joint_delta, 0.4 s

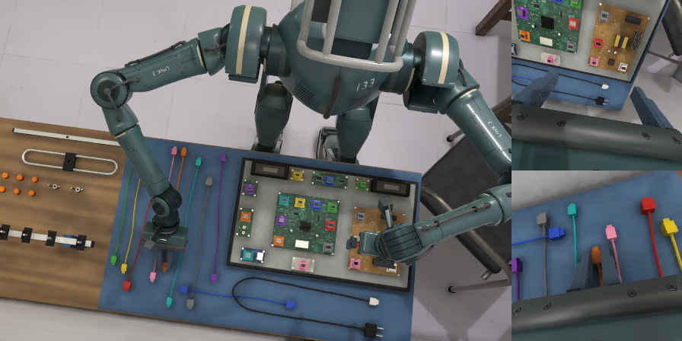R joints 77 67 -104 101 -149 36 -111, 561 -359 16, 71 0 -70, 0 -100 1, 14. L joints 106 38 -90 98 104 -98 62, 456 151 235, 0 0 -100, 0 100 0, 110. Torso joints 315. Base. Camera 565 -121 1420, -21 -2 -98, -15 99 1

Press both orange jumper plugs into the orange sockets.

R508505500508509506492486 L504499504497505499509500 B500500500
